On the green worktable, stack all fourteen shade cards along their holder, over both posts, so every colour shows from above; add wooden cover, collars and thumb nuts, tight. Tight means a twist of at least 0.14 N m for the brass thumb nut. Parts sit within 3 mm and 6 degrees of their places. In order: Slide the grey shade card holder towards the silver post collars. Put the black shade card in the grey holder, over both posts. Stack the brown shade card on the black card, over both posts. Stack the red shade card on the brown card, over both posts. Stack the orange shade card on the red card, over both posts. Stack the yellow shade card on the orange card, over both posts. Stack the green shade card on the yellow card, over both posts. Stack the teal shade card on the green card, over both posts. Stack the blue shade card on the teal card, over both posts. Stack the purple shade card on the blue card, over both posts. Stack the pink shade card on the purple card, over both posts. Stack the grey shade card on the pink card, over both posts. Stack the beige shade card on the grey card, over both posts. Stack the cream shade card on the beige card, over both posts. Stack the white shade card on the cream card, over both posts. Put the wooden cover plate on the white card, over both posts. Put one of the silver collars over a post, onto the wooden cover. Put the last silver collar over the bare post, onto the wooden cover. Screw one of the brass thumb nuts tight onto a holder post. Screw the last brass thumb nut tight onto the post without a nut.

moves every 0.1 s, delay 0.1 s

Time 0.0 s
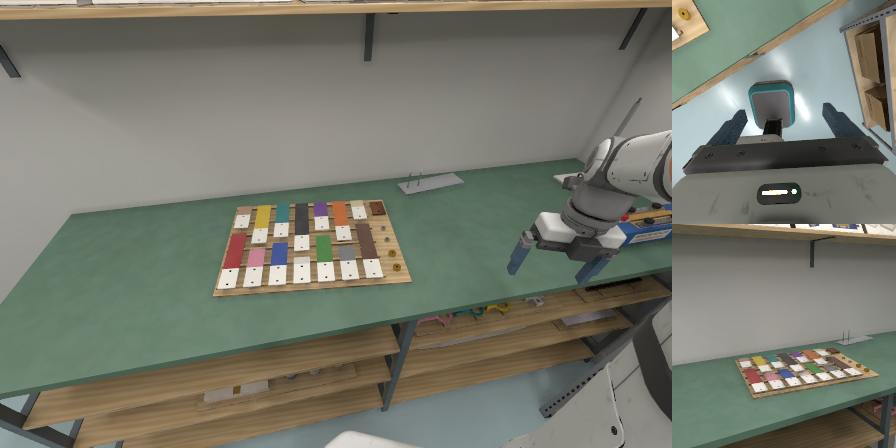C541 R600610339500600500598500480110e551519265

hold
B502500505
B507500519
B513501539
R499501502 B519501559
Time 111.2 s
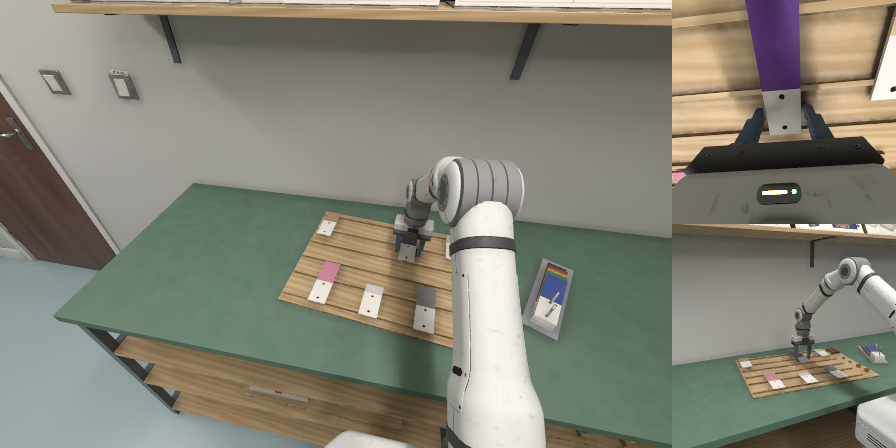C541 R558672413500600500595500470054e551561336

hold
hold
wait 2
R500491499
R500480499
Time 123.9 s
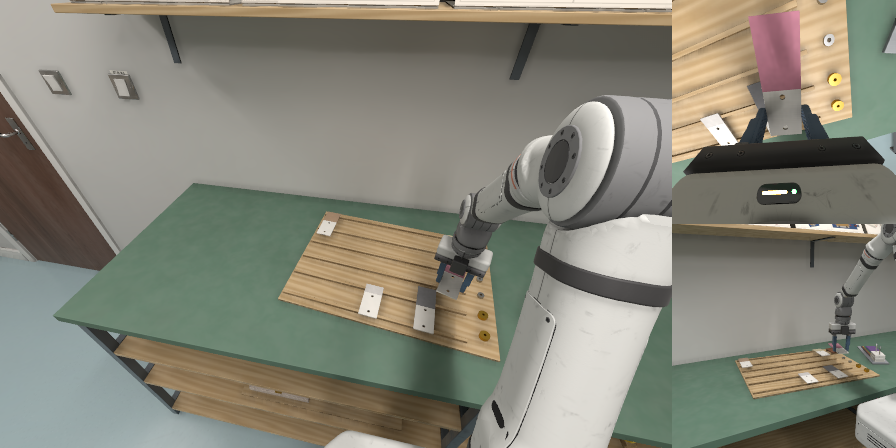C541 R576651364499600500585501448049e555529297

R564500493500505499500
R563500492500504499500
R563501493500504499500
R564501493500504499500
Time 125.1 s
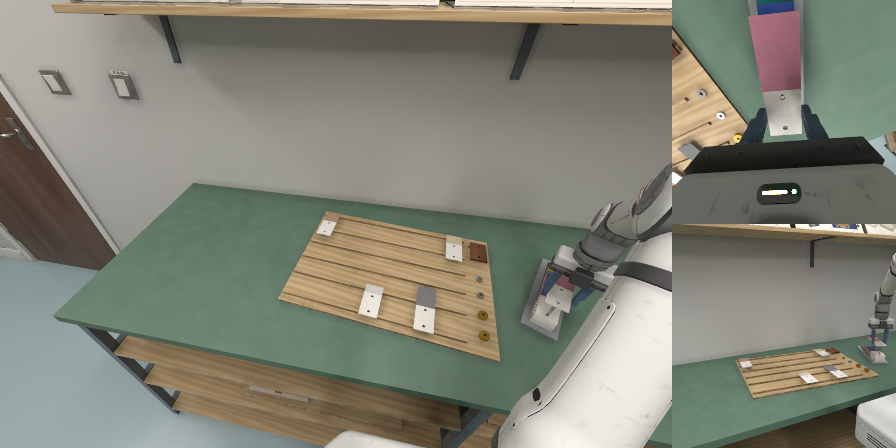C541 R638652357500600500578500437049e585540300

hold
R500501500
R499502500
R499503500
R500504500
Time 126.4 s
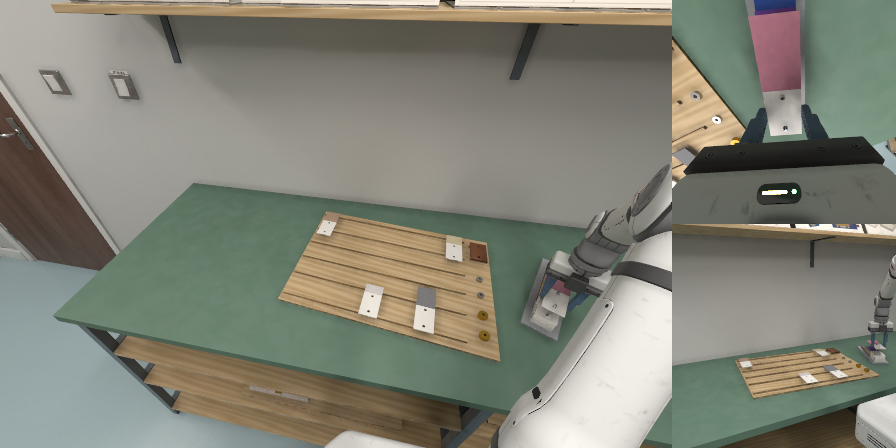C541 R638657356500600500578500437049e587542301

R500504500
hold
hold
hold
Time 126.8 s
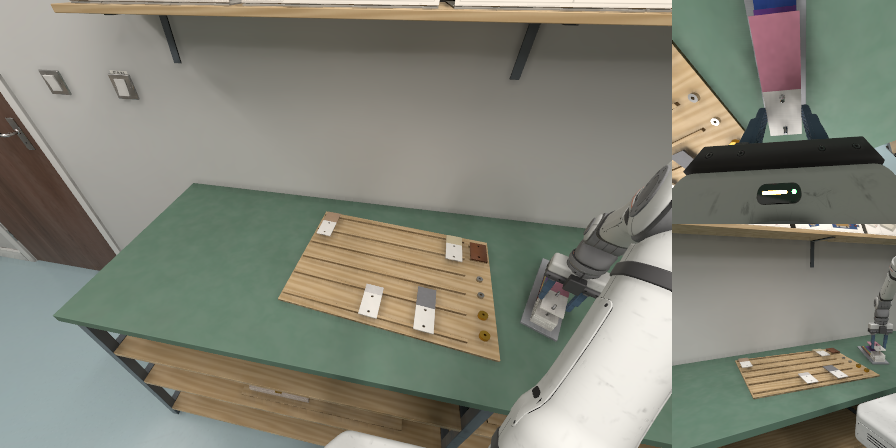C541 R638659356500600500578500437049e587542302

R500506500
R500512500
R500515500
R500513500
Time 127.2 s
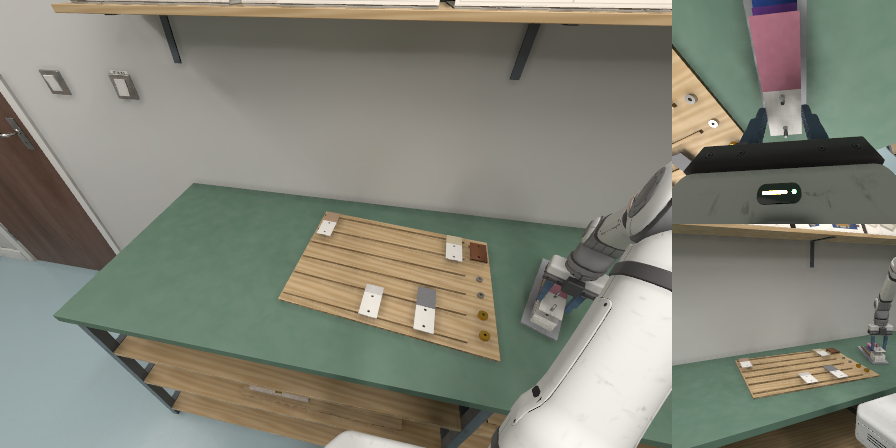C541 R638661357500600500578500437049e588543303

R500508500
hold
hold
R500500499500500500515
R500500499500500500513
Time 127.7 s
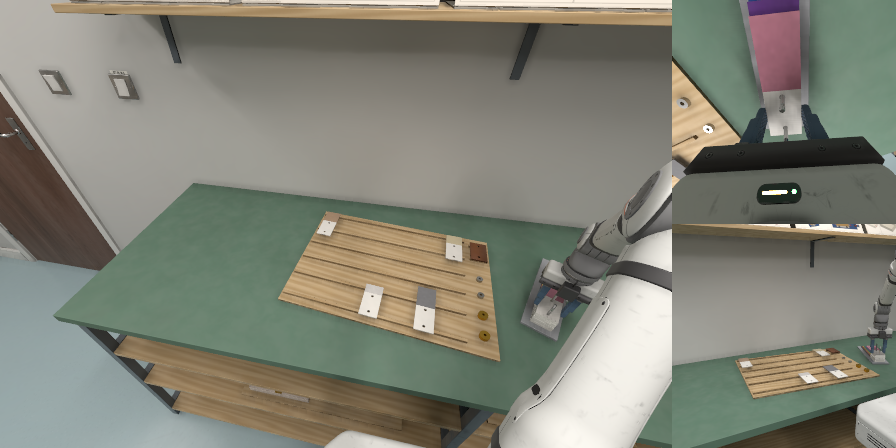C541 R638665357500600500578500437049e589545304

hold
hold
hold
hold
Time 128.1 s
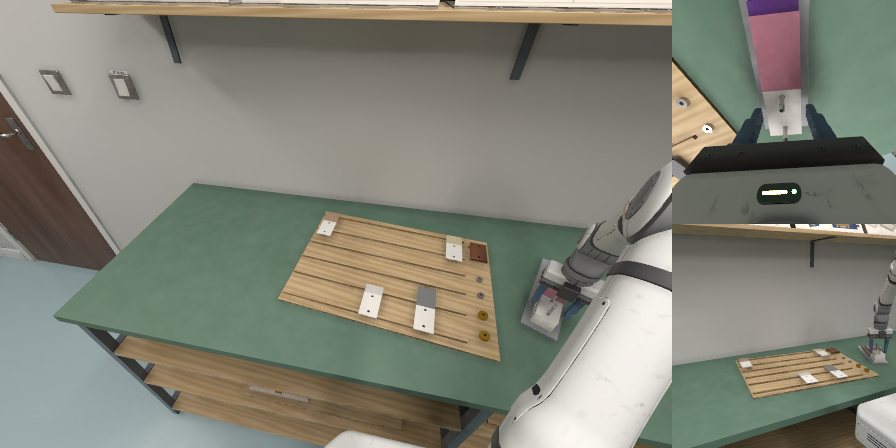C541 R638665356500600500578500437062e589545304

R500491500
R499481500
R495468500500499500503
R488461499500498500500
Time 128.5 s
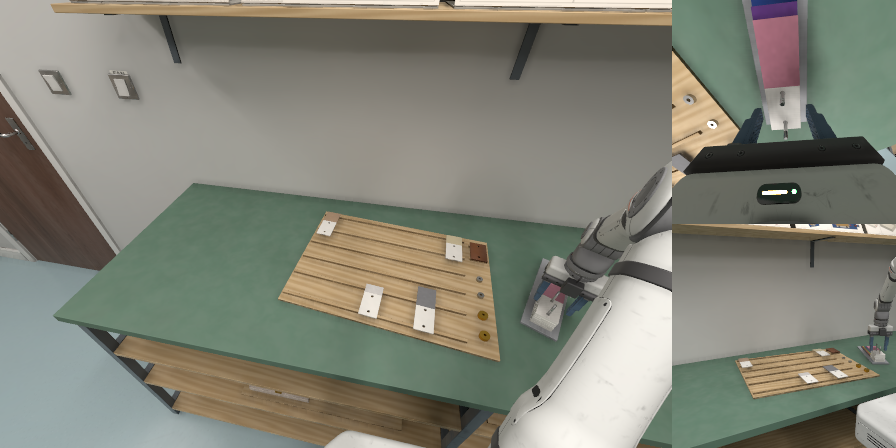C541 R638660356500600500578500437062e588543303

R469471499500495500500
R449489498500493501500
R440501498500493501500
R439505498500493500500
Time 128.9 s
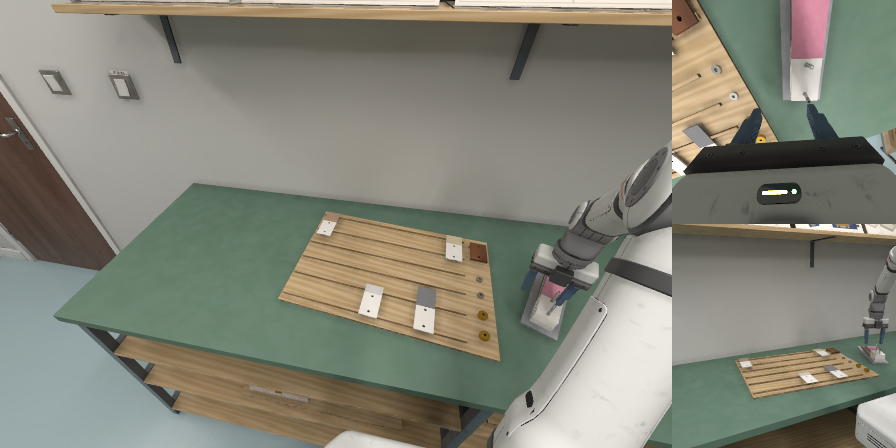C541 R622650356500600500582500443065e578535297

R439506497500492500500
R438506497500491500500
R438506498500491501500
R439506498500491501500
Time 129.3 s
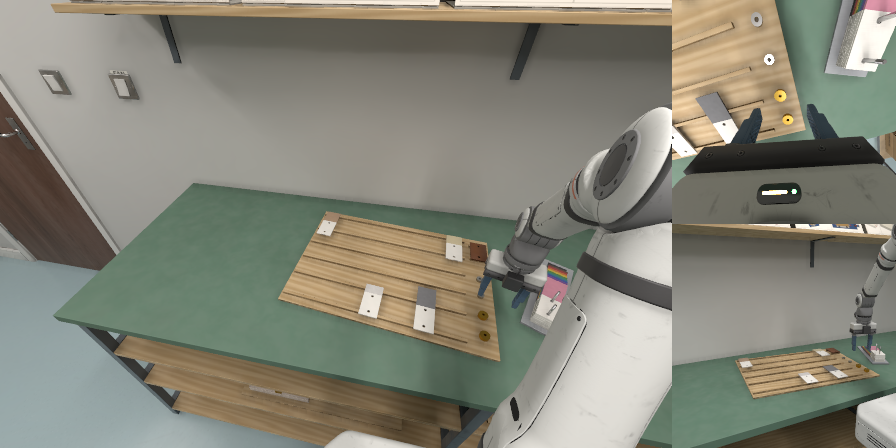C541 R596653355501600500589499454065e565529295

R440510498500492501500
R442516498500493501500
R447521498500493501500
R454524499500494501500
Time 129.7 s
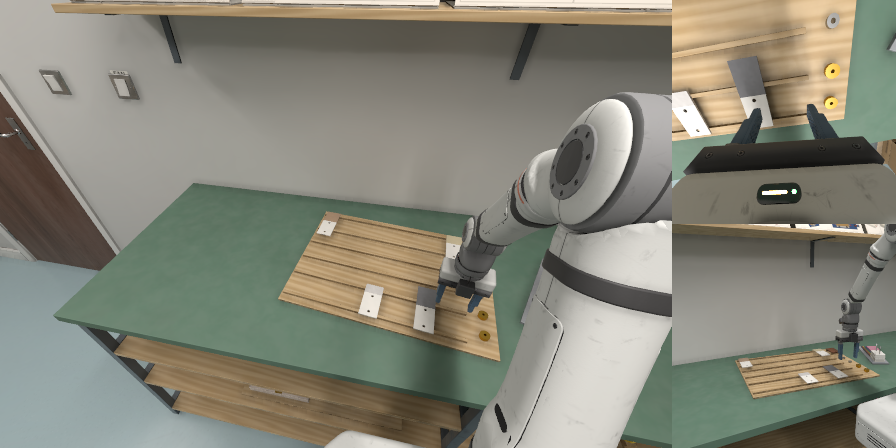C541 R570658354500600500593500464065e555528295

R467520499500496500500
R480514500
R491507500
R498503500500500501500
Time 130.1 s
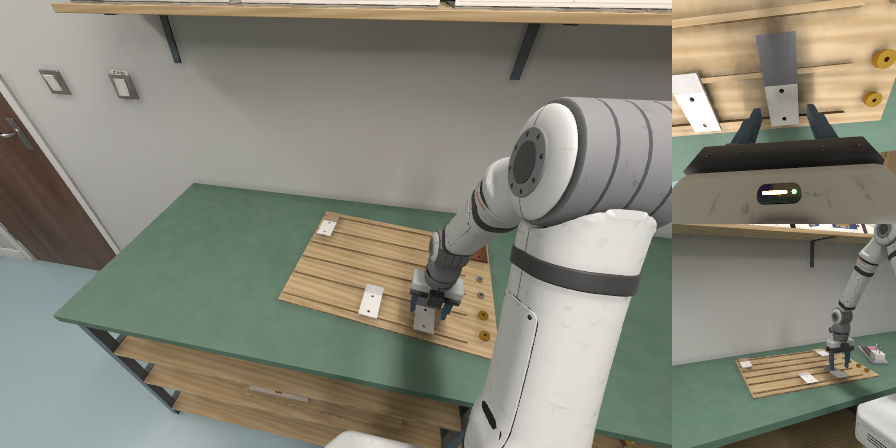C541 R558665354501600500595499469065e550530300

hold
hold
hold
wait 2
R500505500
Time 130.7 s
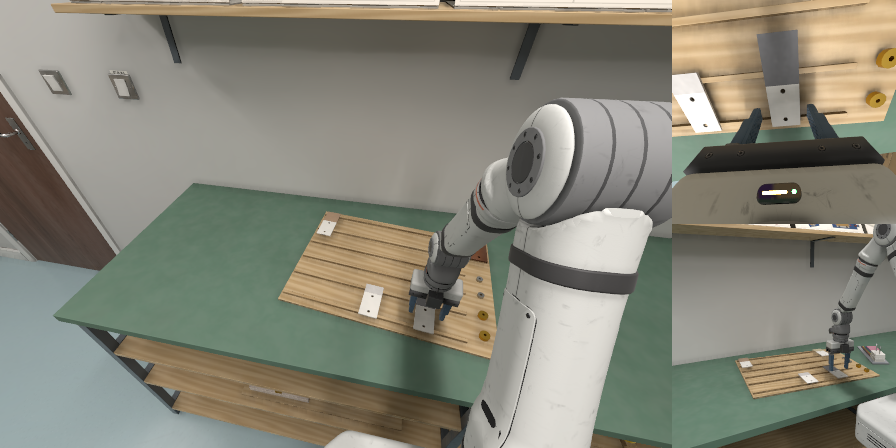C541 R558666354500600500595500469065e550530301

R500511500500500500493
R500514500
R500512500
R500507500
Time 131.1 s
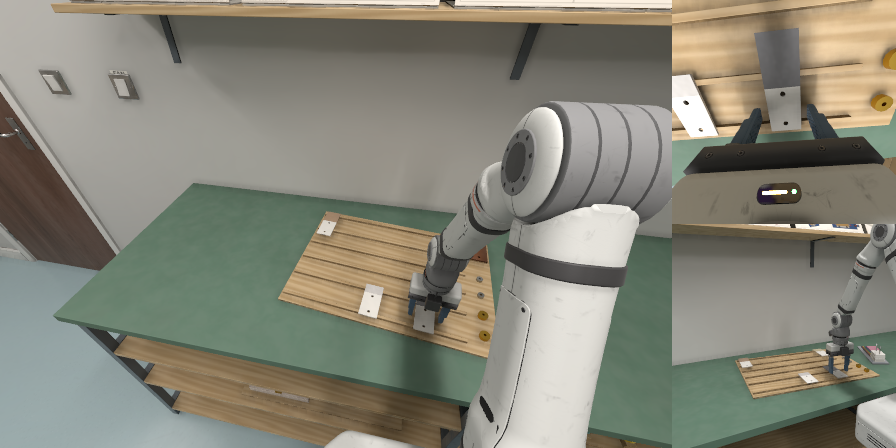C541 R558670354500600500595500469061e550532304

hold
R500500500
R500500499500500500480
hold
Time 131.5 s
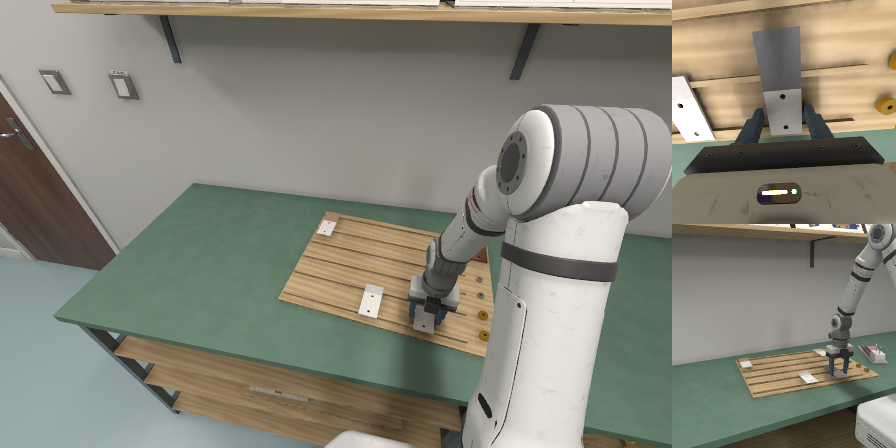C541 R558672354500600500595500469058e551533305

hold
hold
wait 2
R500492500
R501481500
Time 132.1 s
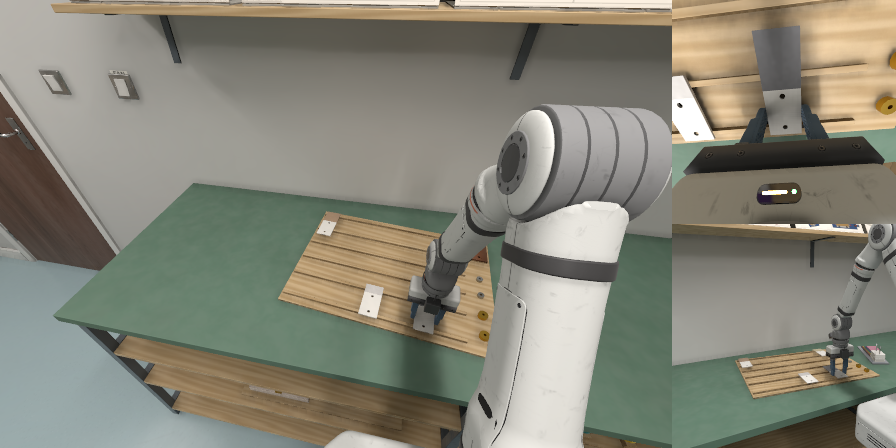C541 R558672354500600500595500469049e551533305

R502466500500501500500
R507456500500503500500
R524458501500506500500
R542469501500508500500
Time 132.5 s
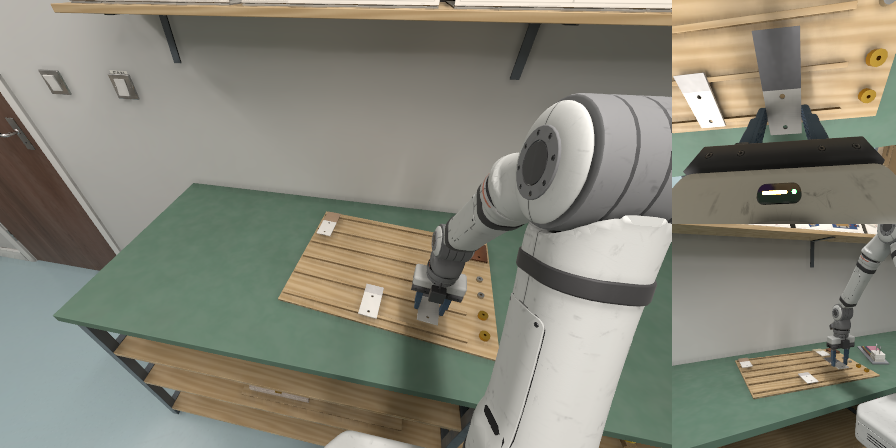C541 R559659354500600500594500467049e550527295

R555484502499508500500
R560495502499508500500
R562501502500508499500
R563502502500509499500
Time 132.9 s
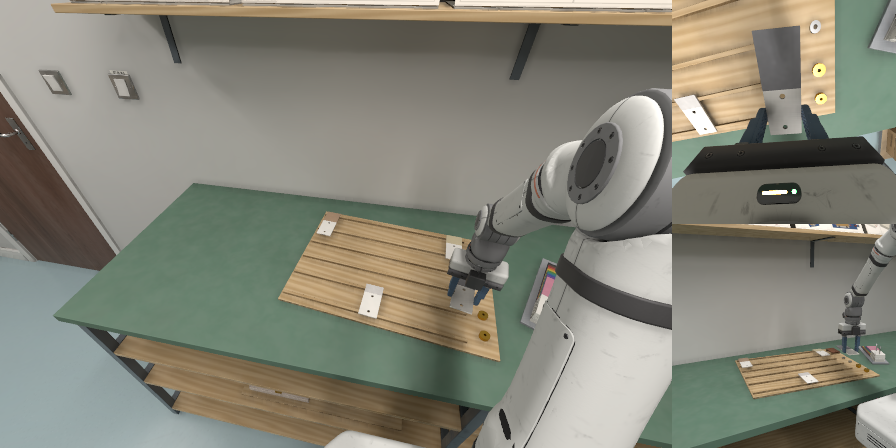C541 R580650355499600500590501456049e557526291

R562501502500509499500
R563501503500508499500
R563501502500507499500
R562502502500507499500
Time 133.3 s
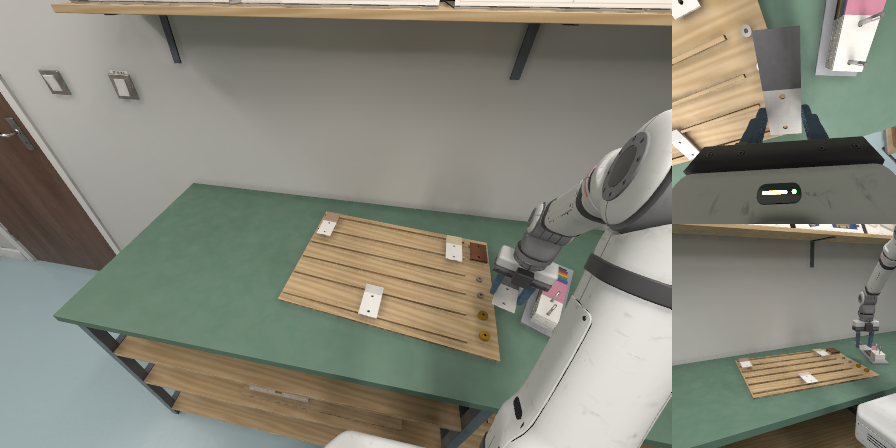C541 R607650355499600500584501445049e569531295

R557503502500506499500
R551504502500505499500
R538504501500504499500
R524504501
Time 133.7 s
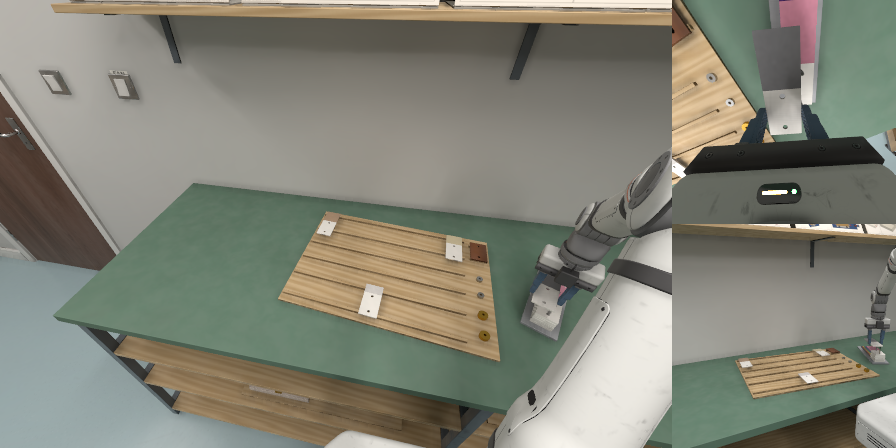C541 R631651356500600500578500438049e582537298

R511502501
R504501500500500500500
hold
R500500500
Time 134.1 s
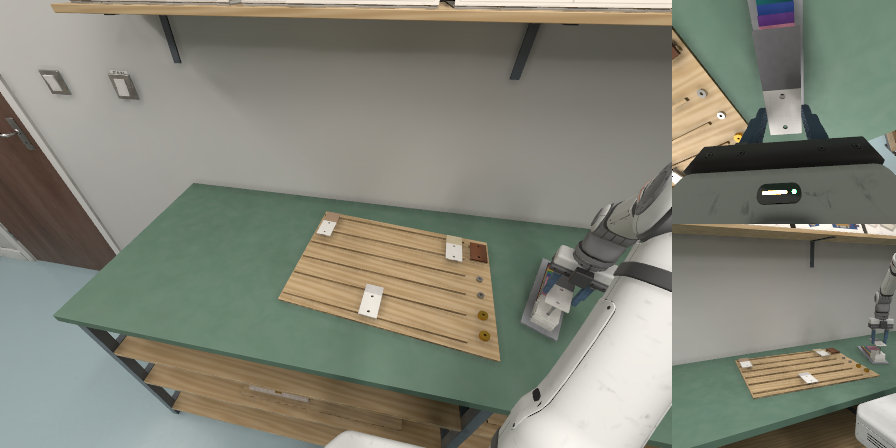C541 R638652356500600500577500437049e585540300

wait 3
R499501500
R499502500
R500503500
R500504500
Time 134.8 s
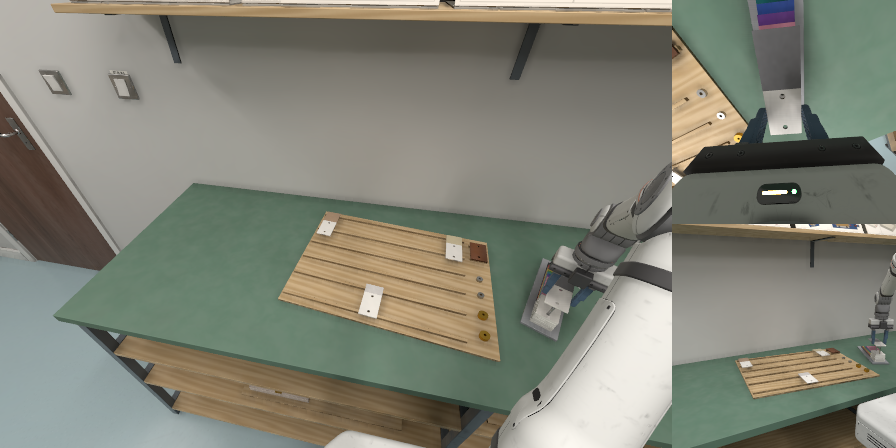C541 R638653356500600500577500437049e586540300

R500505500
R500505500
R500505500
R500504500
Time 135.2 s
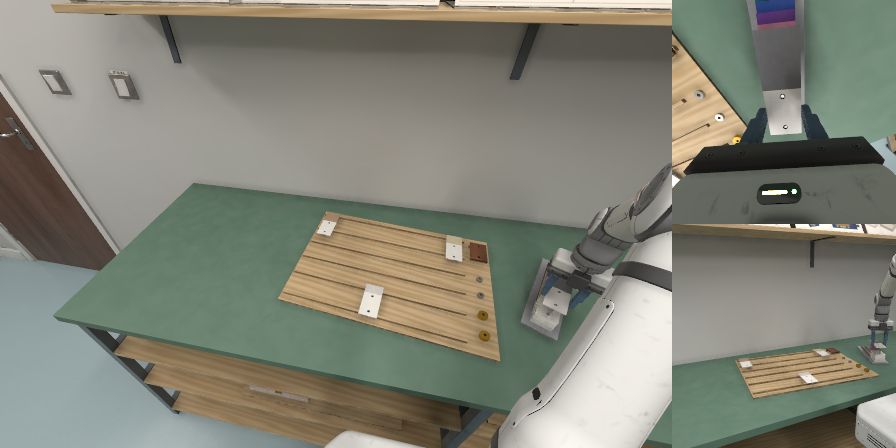C541 R638655356500600500577500437049e586541301

R500504500
R500504500
R500505500
R500504500
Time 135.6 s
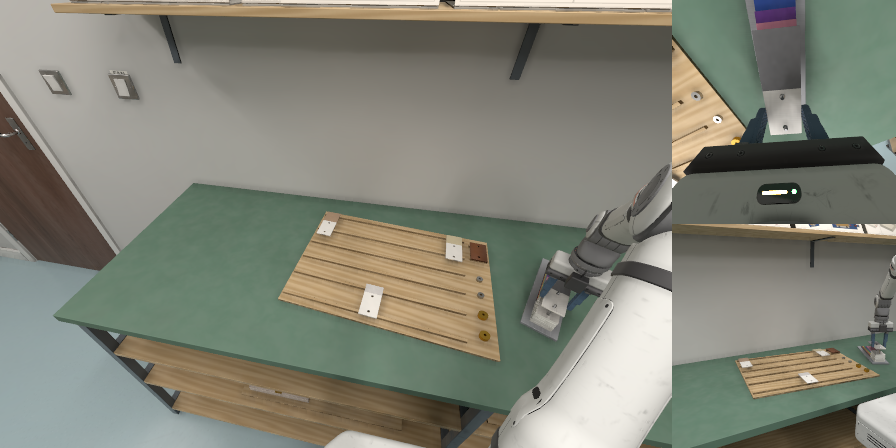C541 R638657356500600500577500437049e587542301

hold
R500501499
hold
R500500500
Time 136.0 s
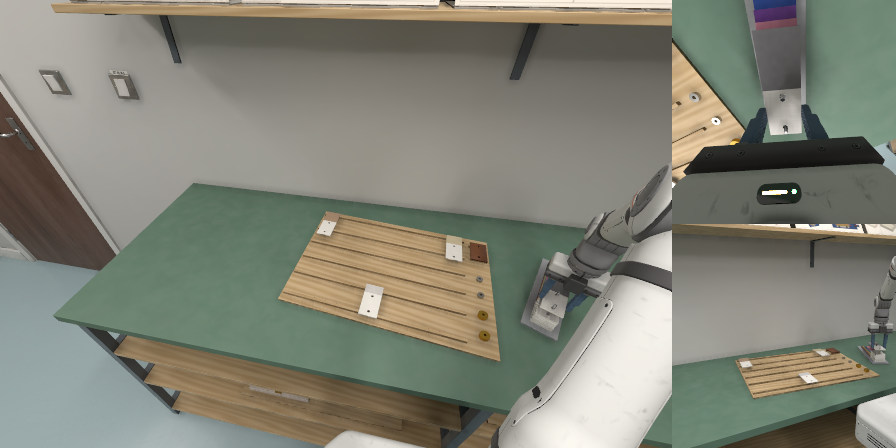C541 R638658356500600500577500437049e587542302

R500500500
R500505500
R500510500
R500512500
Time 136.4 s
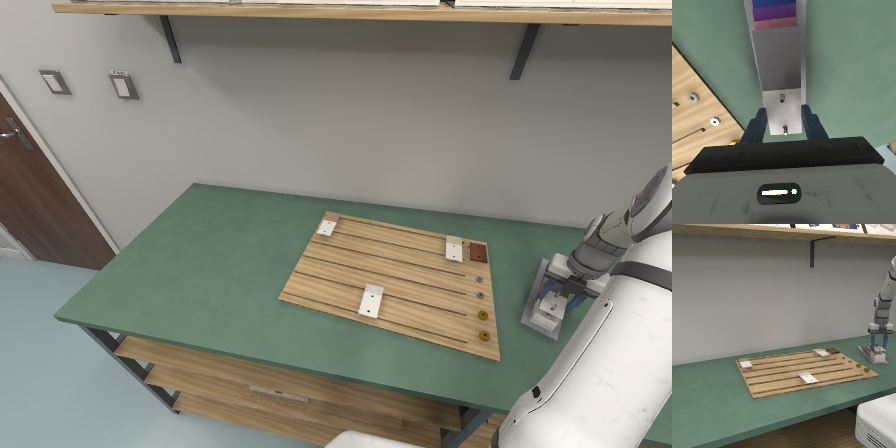C541 R638660356500600500577500437049e588542302

R500511500
R500507500
hold
hold
